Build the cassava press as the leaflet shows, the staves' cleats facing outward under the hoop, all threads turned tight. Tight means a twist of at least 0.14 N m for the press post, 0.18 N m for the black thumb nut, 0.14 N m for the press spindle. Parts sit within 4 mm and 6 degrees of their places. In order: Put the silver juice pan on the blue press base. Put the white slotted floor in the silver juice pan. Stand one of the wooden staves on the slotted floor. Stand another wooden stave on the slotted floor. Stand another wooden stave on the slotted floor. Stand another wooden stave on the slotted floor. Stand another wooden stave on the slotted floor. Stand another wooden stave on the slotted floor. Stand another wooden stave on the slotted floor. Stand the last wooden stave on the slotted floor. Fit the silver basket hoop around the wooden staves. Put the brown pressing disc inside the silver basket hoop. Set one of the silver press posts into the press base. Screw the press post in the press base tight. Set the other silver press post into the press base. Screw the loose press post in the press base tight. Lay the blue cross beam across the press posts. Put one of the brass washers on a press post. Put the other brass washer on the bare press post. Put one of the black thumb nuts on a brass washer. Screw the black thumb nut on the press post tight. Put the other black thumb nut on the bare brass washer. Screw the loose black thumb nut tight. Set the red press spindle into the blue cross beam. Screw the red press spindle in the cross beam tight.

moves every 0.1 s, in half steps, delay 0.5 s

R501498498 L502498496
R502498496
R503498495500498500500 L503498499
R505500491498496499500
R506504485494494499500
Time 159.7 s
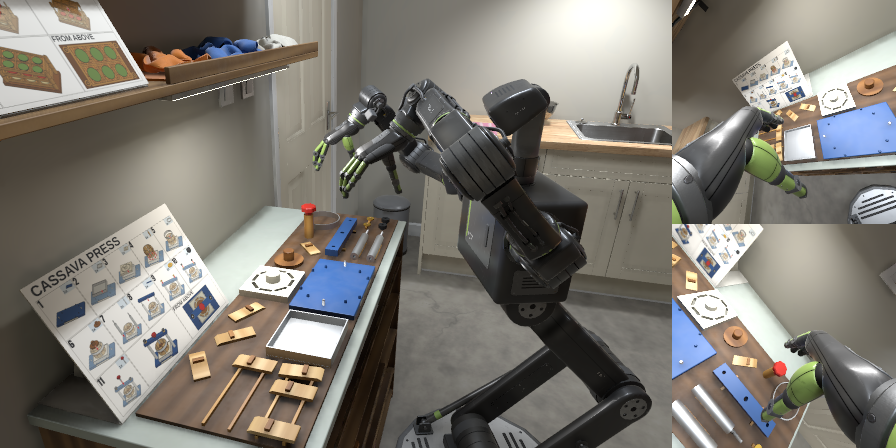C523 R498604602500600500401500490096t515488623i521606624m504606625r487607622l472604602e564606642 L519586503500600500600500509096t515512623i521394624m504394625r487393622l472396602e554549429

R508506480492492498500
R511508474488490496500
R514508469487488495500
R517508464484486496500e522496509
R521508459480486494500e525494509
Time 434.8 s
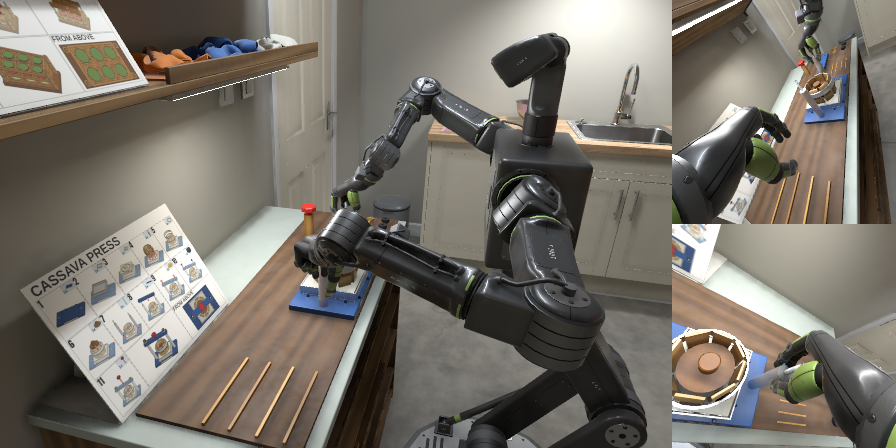C523 R506630559502600498416502554017t517528625i525559626m506560625r490543556l478542551e562552612 L495612448491597524534526410035t515478624i524428625m506428625r490460566l479461560e568582376

R505498503500498500500t501498500i500504500m500504500
R503498504500488500500t500496499i500507500m500507500
R501500503500470500500t498495499i499512499m500508500r500498503l500499501
R500500500500448500500i499508500r500498506l501498505
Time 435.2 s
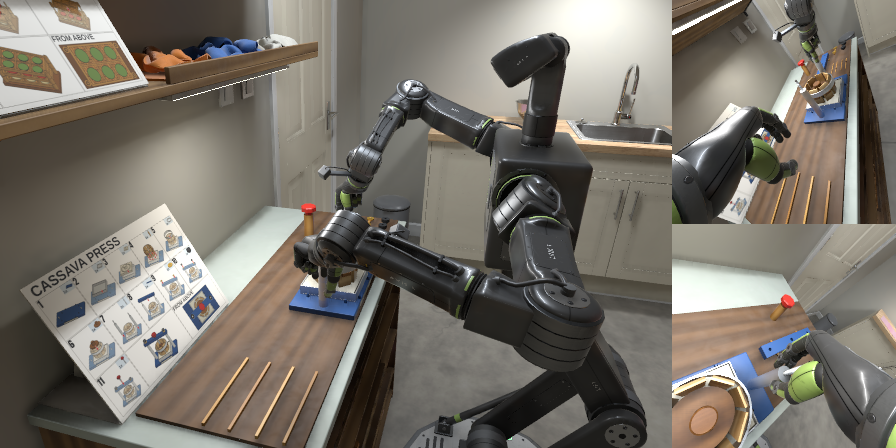C523 R506630560501600499472502596017t516526625i525558626m506559625r490543556l478542551e550552598 L495612448491597524534526410035t515478624i524428625m506428625r490460566l479461560e568582376

R503498499500422500500t498501500i499504500r500499505l501498507
R503496499499404502500t499504500r500500503l501498505e549492562
R504496502497396501500i500499500r500500502l500500503
R504496502497394501500t500503500r500500502l500500502e568506572
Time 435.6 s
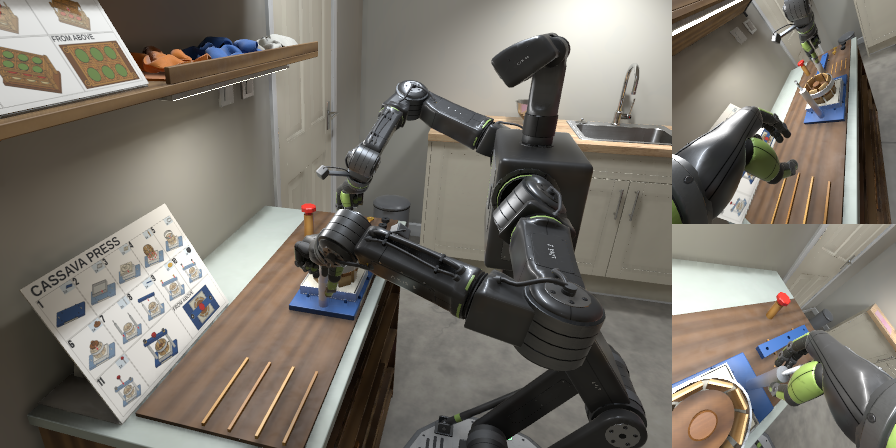C523 R506630560501600499470501595027t517522625i525563626m506564625r490542556l478542551e550553597 L495612449491597524534526410035t515478624i524428625m506428625r490460566l479461560e568582376

R503498499499394502500r500500502l500500502
R503498499499398502500r500500502
R503498499497410501500r500500502e549506539
R502496501497424501500r500500502e534490520
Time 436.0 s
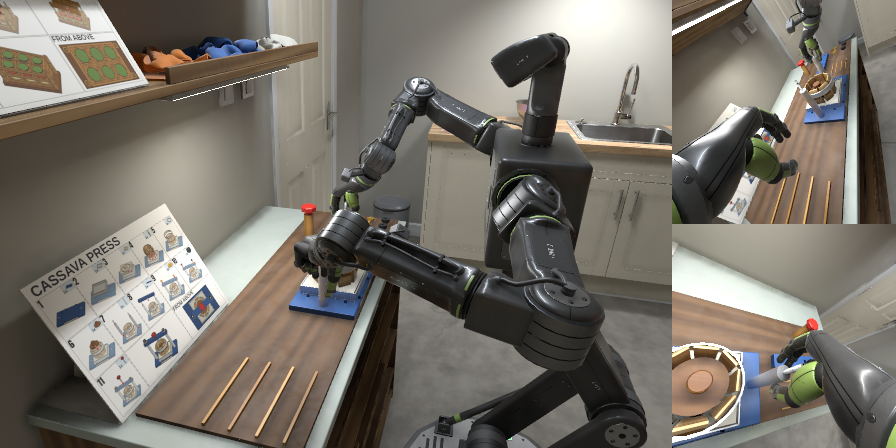C523 R506630560502600499421502561032t515523624i524570625m506569625r490541562l479539557e557552606 L495612448491597524534526410035t515478624i524428625m506428625r490460566l479461560e568582376

R500496500497432501500
R500496500498436504500
R499496502498438504500e509536518
R501498503499440502500e502562522
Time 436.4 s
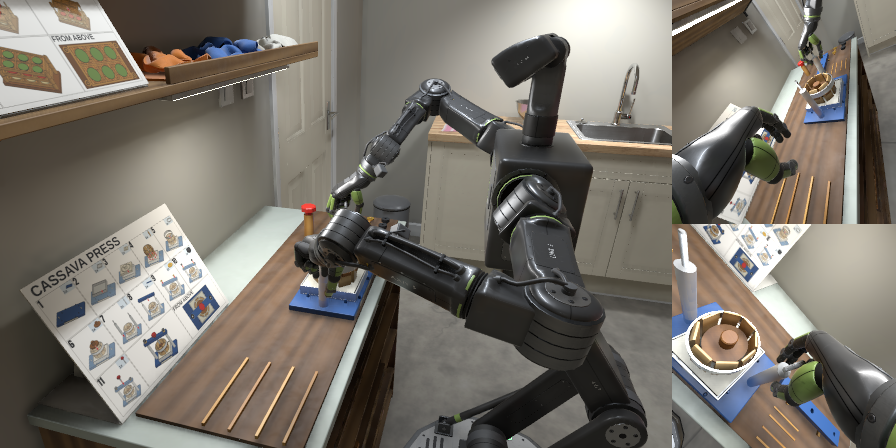C523 R506630559503600500400503490029t515524624i524569625m506569625r490541564l478539559e570554620 L495612448491597524534526410035t515478624i524428625m506428625r490460566l479461560e568582376

R504500502500436500500e493580517
R504500502500426500500e483588507
R504500502499418502500e471584494
R504498502499410502500
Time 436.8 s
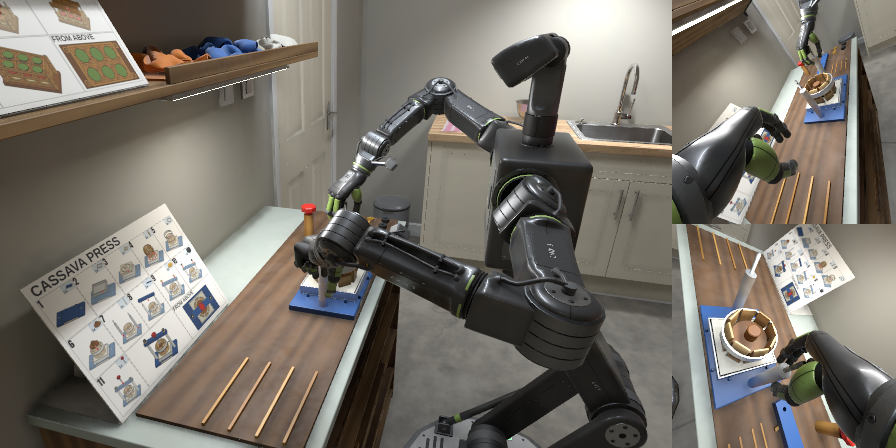C523 R506630559502600500417502444029t515524624i524569625m506569625r490541566l478539559e575554624 L495612448491597524534526410035t515478624i524428625m506428625r490460566l479461560e568582376

R504498500500400500500
R504498497500394500500
R504500497499392502500e425508436
R504500500499394502500
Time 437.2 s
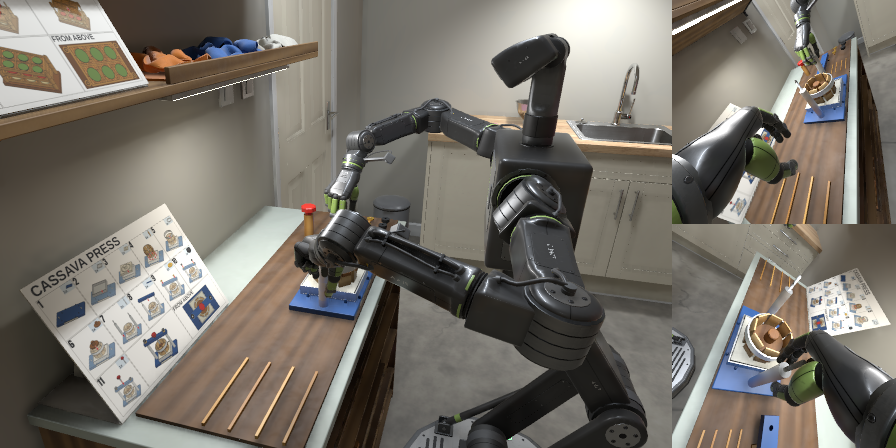C523 R506630559502600500455501411029t515525624i524569625m506569625r490541566l478539559e574570627 L495612449491597524534526410035t515478624i524428625m506428625r490460566l479461560e568582376

R504498502502394501500t500505500i500495500m500496500e433486422 Le497500501
R504498502504394502500
R503496504504398502500i500495500e451482427
R504498502502434501500t499499500i500495500m500496501e472478454
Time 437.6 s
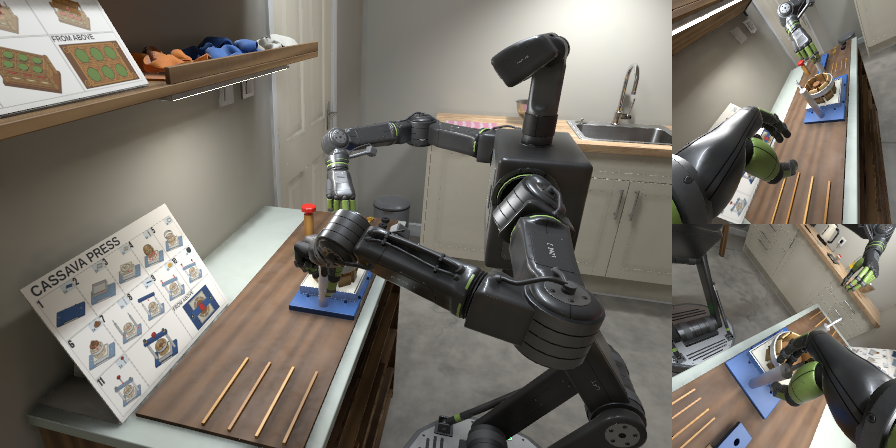C523 R507630559502600500527499404029t515525624i524569625m506569625r490541566l478539559e563579619 L495612448491597524534526410035t515478624i524428625m506428625r490460566l479461560e568582376

R502498501t499500500i500495500m500496501
Ri500495500m500496500
Ri500494500m500494500
Ri500494500m500499500
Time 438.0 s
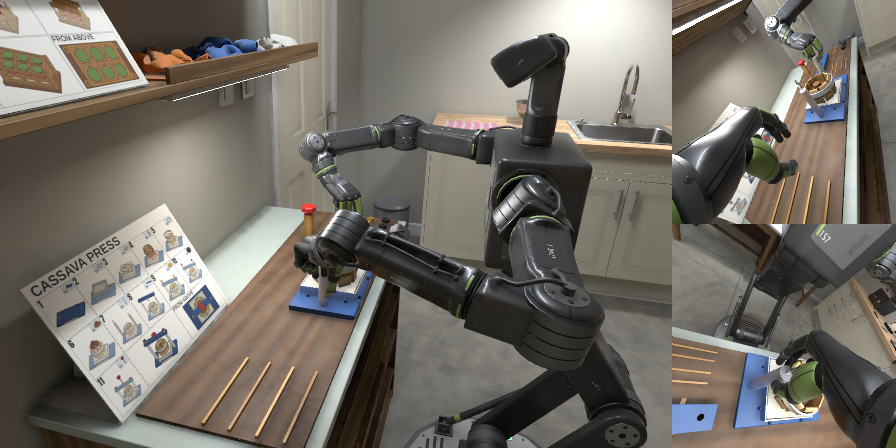C523 R507630559501600499587498451023t516527625i524565625m506565625r490541566l478539559e549578604 L495612448491597524534526410035t515478624i524428625m506428625r490460566l479461560e568582376

Rt500504499i499498499m500499499
R501498503502502501500t500510498i499497499m500496498r500500499l501500499
R499498502502522501500t500514497i499496498m500494497r500500497l501500497e503492506
R499498502502548501500t500512497i499495498
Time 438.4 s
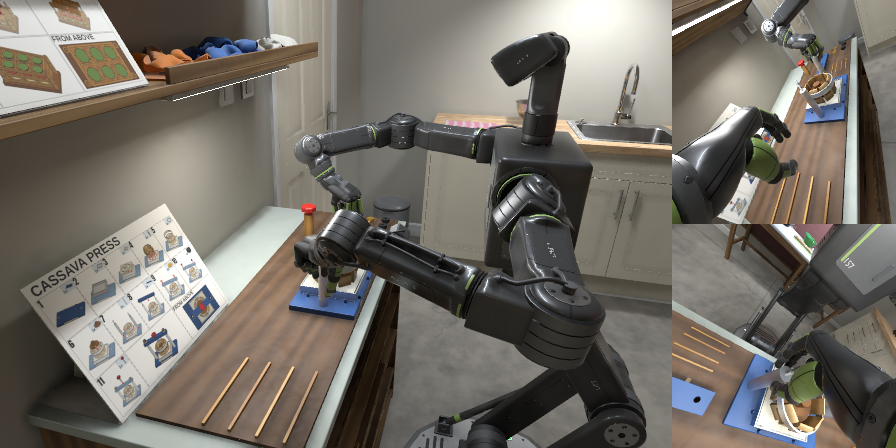C523 R507630559502600499595498468020t516526625i524559626m506562626r490541566l478539559e546575599 L495612448491597524534526410035t515478624i524428625m506428625r490460566l479461560e569582376

R501498503500576500500t501511497i498494497m500493497r500500497
R501498503500594500500t502512497i498493497m500491496r500500497l500500498e547504565
R499498502500604500500t502513496i498492497m499490496l500500498 Le497500501
R498498504500606500500t502514496r500500497l500501498e567490571
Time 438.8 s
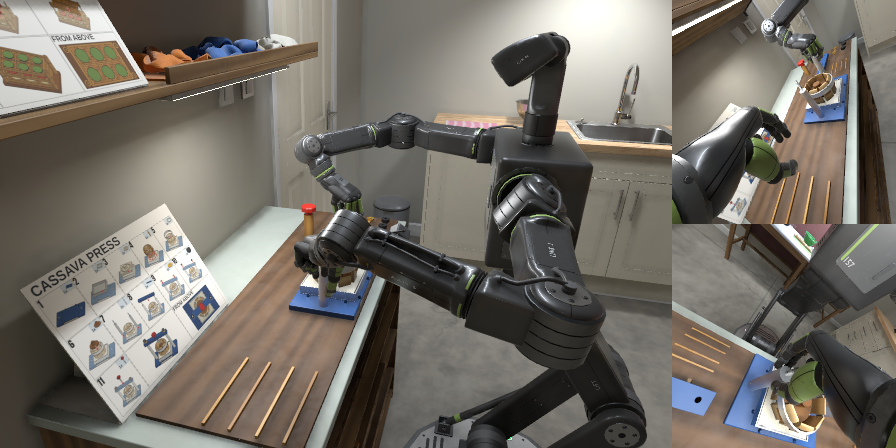C523 R507630559501600500594499466018t515527625i524558626m506562626r490541565l479539559e546575599 L495612448491597524534526410035t515478624i524428625m506428625r490460566l479461560e568582376

R497498505499608502500i498491497r500500497l500501498
R497496505499608502500t501513497l500501498e574480561
R496498507499604502500r500501497l500501498
R496496507499600502500e554452531
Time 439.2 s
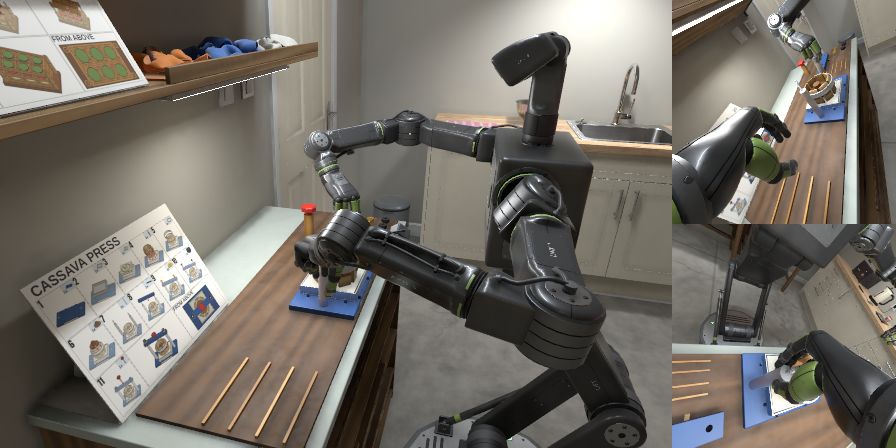C523 R507630559502600501560500420017t515529624i524559625m507563626r490540561l479540556e552575608 L495612448491597525534526410035t515478624i524428625m506428625r490460566l479461560e568582376

R498496508499590502500e544440519
R498496508499574502500r499501499l500501499e529442506
R498496508499564502500
R500496509500562500500
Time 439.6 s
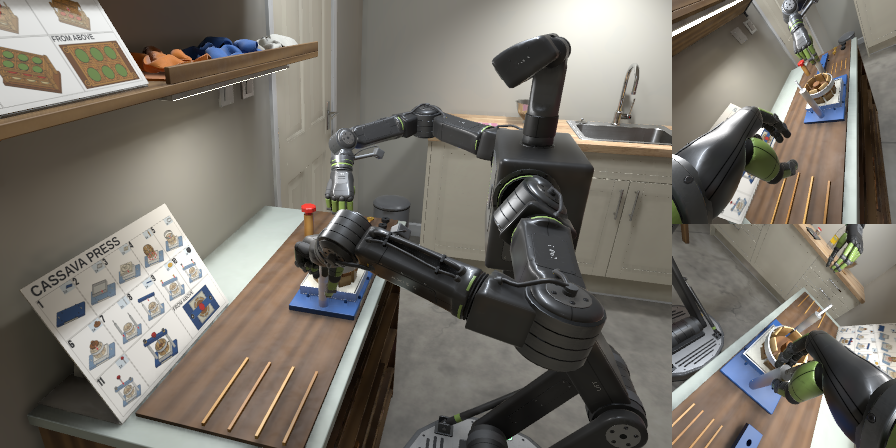C523 R507630558503600501487501401017t516529624i524560626m506563626r490540558l479541553e566573622 L495612448491597524534526410035t515478624i524428625m506428625r490460566l479461560e568582376

R500498509502562501500e503478495
R501498507503564499500
R502498510503566499500
R502498510502576501500t499512496i498489496r500501499
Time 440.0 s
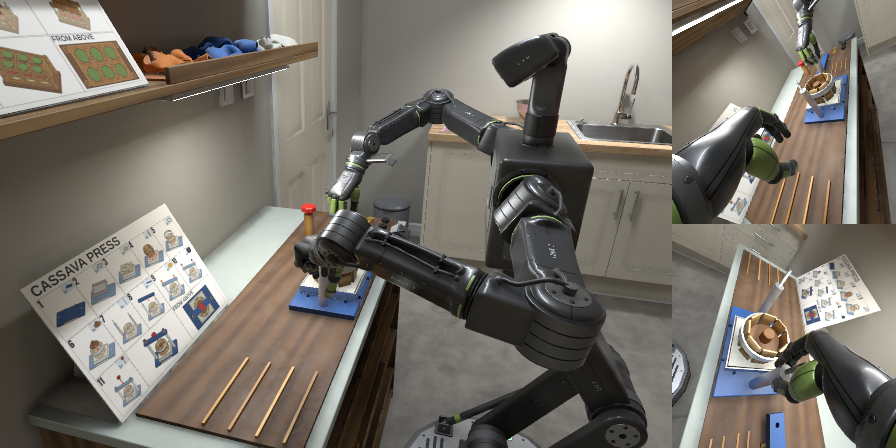C523 R506630558503600499428501430017t517529624i524560626m505562626r490542556l478542551e575560626 L495612448491597524534526410035t515478624i524428625m506428625r490460566l479461560e568582376

R502498510502586501500
R502498510503596499500e445488455
R502498510503604499500e432480435
R504498509503606499500e430484427
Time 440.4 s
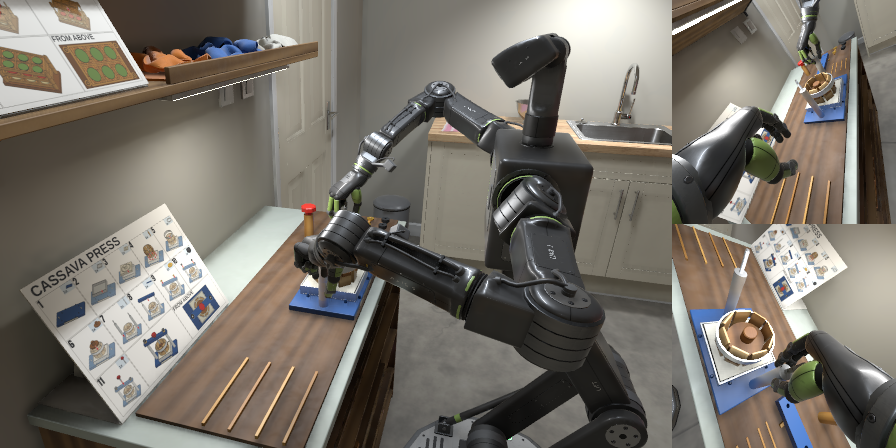C523 R506630558503600499405503469016t517529625i524560626m505562626r490542556l478542551e574556624 L495612448491597524534526410035t515478624i524428625m506428625r490460566l479461560e568582376

R504498509503608499500t498514496i498491497m501493497e432492423
R504498509503608499500e438502424
R505498507503606499500t498514496i498492497e445510428
R506498505503580499500t499507499i499497499m499497499e462512448
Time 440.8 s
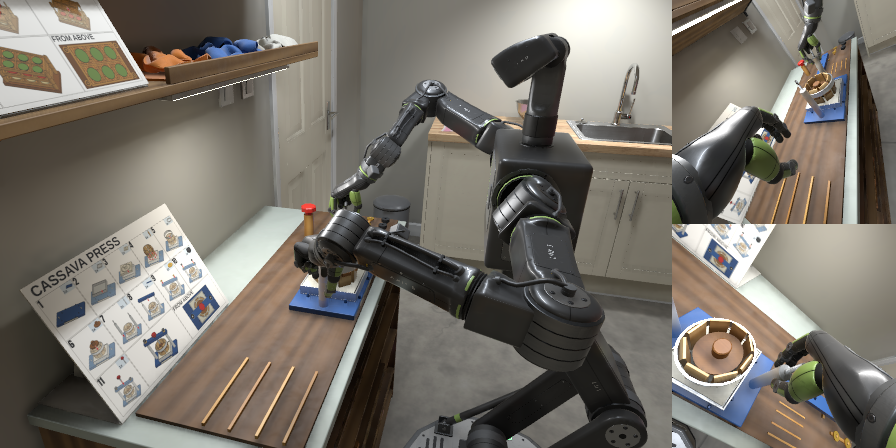C523 R506630559502600498404503527016t517529624i525559626m505561625r490543556l478542551e567555618 L495612448491597524534526410035t515478624i524428625m506428625r490460566l479461560e568582376

R506498505503538499500t501500500i500501500m499500500
R506498505501508498500t502498500i500503500m499502500
R506498505501496498500t501497500i500505500m500505500
R504498502500480500500t500496499i501511500m500508500r500498502l500499502
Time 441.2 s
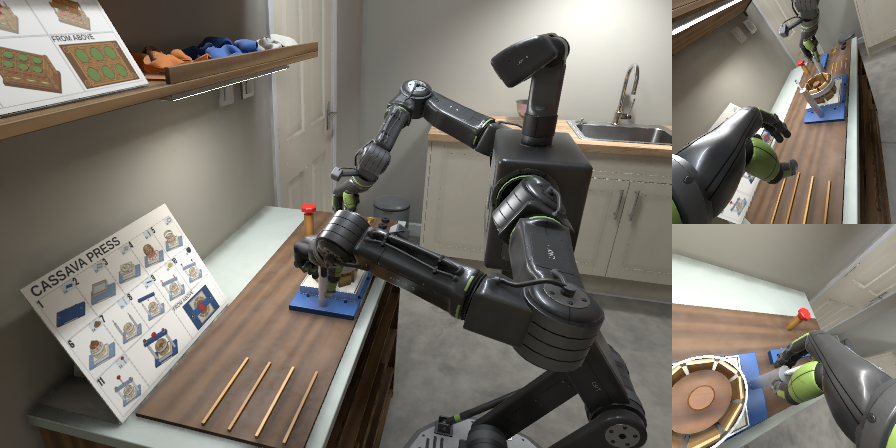C523 R505630559501600498451502587017t516527624i525557625m507560625r490543556l478542551e554553604 L495612448491597524534526410035t515478624i524428625m506428625r490460566l479461560e568582376

R502500501500460500500t498498499i500509500r500499503l500499503
R502498501500436500500i499506500r500498507l501498505
R502498501499412502500t499503500l500499503e544490555
R502498501499400502500l501498504
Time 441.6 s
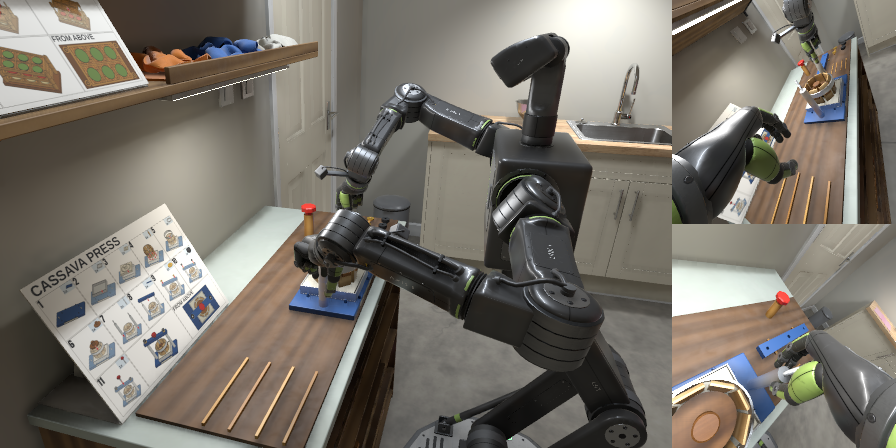C523 R506630560501600499474502597022t517524625i525559625m506561625r490543556l478542551e549555597 L495612449491597524534526410035t515478624i524428625m506428625r490460566l479461560e568582376

R504496500499394502500r500500502e566502573
R503496499497394501500r500500502l501499503
R503496499497394501500t499501500r500500502e568514563
R502498501499404502500r500500502e557506546
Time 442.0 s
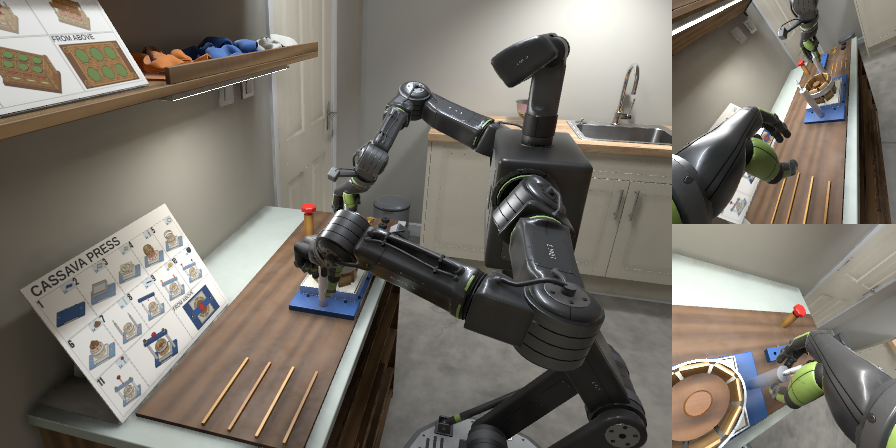C523 R506630560502600499441502581032t516521624i524569625m506568625r490541561l478540555e553554602 L495612448491597524534526410035t515478624i524428625m506428625r490460566l479461560e568582376

R502498501498416504500l500500501e542496527
R502496501497428501500r500500501
R502496501497432501500
R499496502499436502500
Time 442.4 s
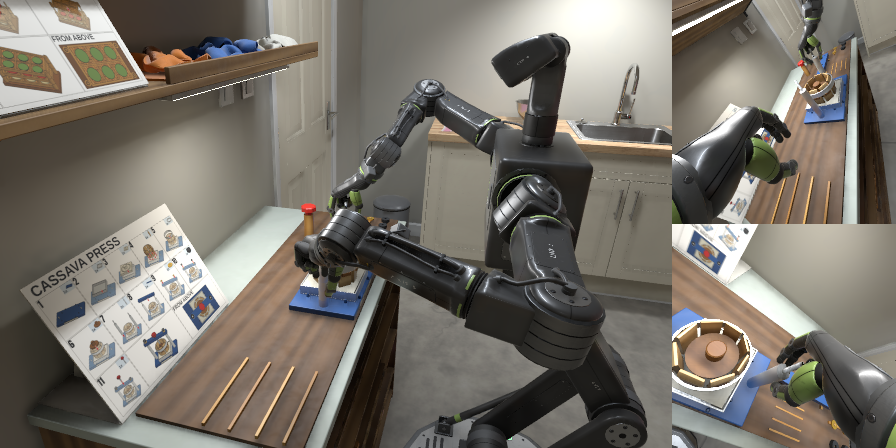C523 R506630559503600499402503517029t516524624i524569625m506568625r490540564l479539558e566554617 L495612449491597524534526410035t515478624i524428625m506428625r490460566l479461560e568582376

R499498502499438502500e501556519
R502498501499436502500e498582521
R504500505499426502500e487594511
R504500502500420500500e473586495
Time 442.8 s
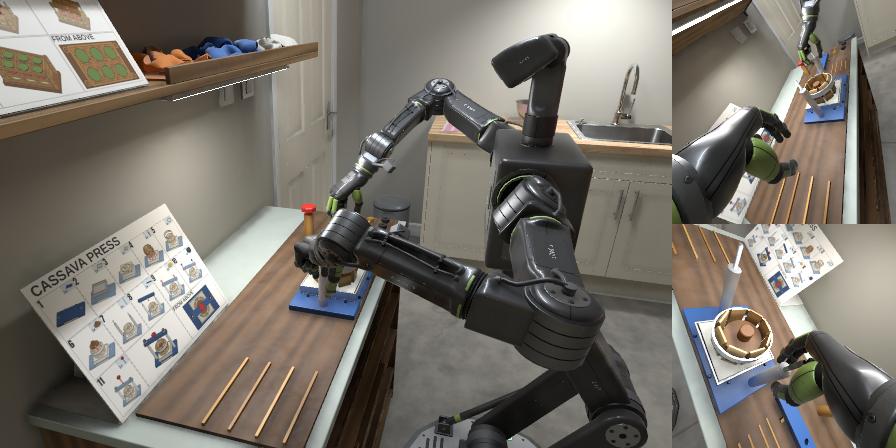C523 R506630559503600500410503457029t515525624i524569625m506568625r490540566l479539560e575554623 L495612448491597524534526410035t515478624i524428625m506428625r490460566l479461560e568582376

R504500500500410500500
R503500499500400500500
R503498499499394502500
R503498499499392502500e429506438
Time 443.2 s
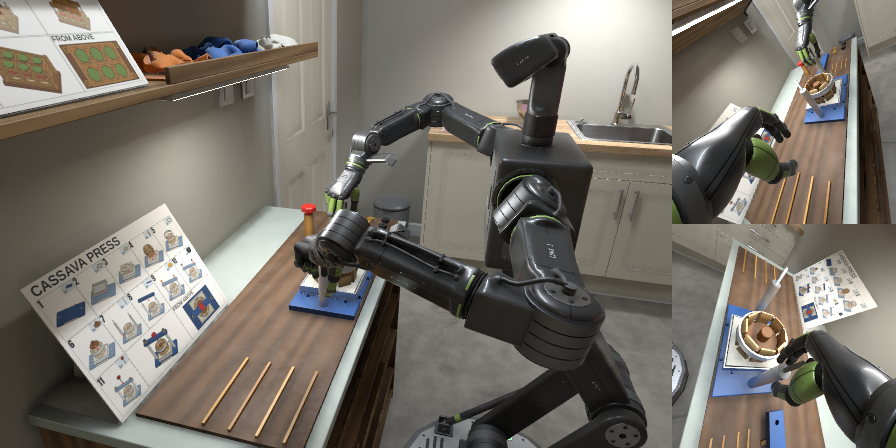C523 R506630559502600500440502420029t515525624i524569625m506568625r490540566l478539560e575565627 L495612448491597524534526410035t515478624i524428625m506428625r490460566l479461560e568582376

R504498500500394500500
R504498500502394501500t500502500i500498500m501498500e431488425
R504498502502394501500t500504500i500496500m501495500
R503498504503396504500t500504500i500496500e449480426 Le499496497
